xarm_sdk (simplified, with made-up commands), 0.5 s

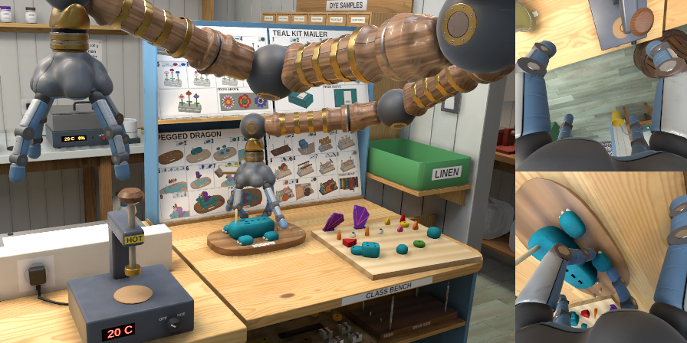R 781 -300 914, -9 4 -100, -33 -94 -1, 37, tips 0 -28 179, 137 0 165, 0 29 179, -135 0 167. L 676 449 1257, 0 0 -100, 0 -100 0, 195, tips 0 110 179, 110 0 179, 0 -110 179, -110 0 179. Base. Camera -66 1056 1490, 51 -82 -26, -84 -54 4
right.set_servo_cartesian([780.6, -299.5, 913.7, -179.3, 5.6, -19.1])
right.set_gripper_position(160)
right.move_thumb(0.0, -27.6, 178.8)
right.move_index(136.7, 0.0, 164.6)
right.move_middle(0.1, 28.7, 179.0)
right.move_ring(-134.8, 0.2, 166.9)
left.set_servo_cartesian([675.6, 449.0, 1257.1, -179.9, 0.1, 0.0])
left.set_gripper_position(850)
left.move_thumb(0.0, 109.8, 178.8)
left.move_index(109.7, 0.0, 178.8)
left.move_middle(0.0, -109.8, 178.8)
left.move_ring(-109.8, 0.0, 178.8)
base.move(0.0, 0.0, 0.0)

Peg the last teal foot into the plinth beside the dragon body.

right.set_servo_cartesian([781.5, -299.3, 908.0, -179.3, 5.6, -19.1])
right.set_gripper_position(94)
right.move_thumb(0.0, -25.5, 177.5)
right.move_index(137.5, 0.0, 163.8)
right.move_middle(0.1, 26.1, 178.0)
right.move_ring(-140.3, 0.2, 161.8)
left.set_servo_cartesian([675.5, 449.0, 1257.2, -179.9, 0.1, 0.0])
base.move(0.0, 0.1, 0.0)
